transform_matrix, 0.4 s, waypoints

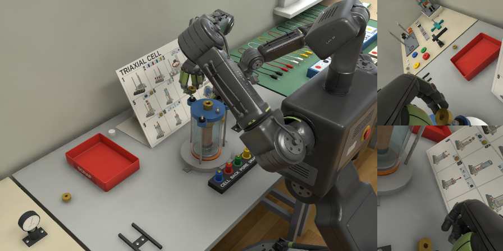R 464 -122 56, -3 0 -100, 64 77 -2, 19, tips 17 24 107, 17 70 107, 6 44 74, -10 40 66, -21 39 59. L 443 81 255, -2 3 -100, -6 -100 -3, 21, tips 15 -28 124, 24 -65 125, 6 -64 125, -10 -43 56, -22 -42 51. Base. Camera -288 909 965, 53 -59 -62, -74 -67 1
right matrix: -0.765 0.643 -0.027 0.464 0.643 0.766 -0.001 -0.122 0.020 -0.018 -1.000 0.056; gripper: 0.019; thumb: 0.017 0.024 0.107; index: 0.017 0.070 0.107; middle: 0.006 0.044 0.074; ring: -0.010 0.040 0.066; little: -0.021 0.039 0.059
left matrix: 0.998 -0.058 -0.015 0.443 -0.057 -0.998 0.027 0.081 -0.017 -0.027 -1.000 0.255; gripper: 0.021; thumb: 0.015 -0.028 0.124; index: 0.024 -0.065 0.125; middle: 0.006 -0.064 0.125; ring: -0.010 -0.043 0.056; little: -0.022 -0.042 0.051
base: 0.000 0.000 0.000

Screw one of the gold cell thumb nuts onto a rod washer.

right matrix: -0.765 0.643 -0.026 0.463 0.643 0.766 -0.002 -0.121 0.018 -0.019 -1.000 0.056; gripper: 0.018; index: 0.017 0.071 0.107; ring: -0.010 0.040 0.065
left matrix: 1.000 -0.005 -0.012 0.446 -0.005 -1.000 0.022 0.075 -0.012 -0.022 -1.000 0.247; gripper: 0.006; thumb: 0.015 -0.039 0.122; index: 0.023 -0.060 0.124; middle: 0.006 -0.058 0.123; ring: -0.011 -0.043 0.056
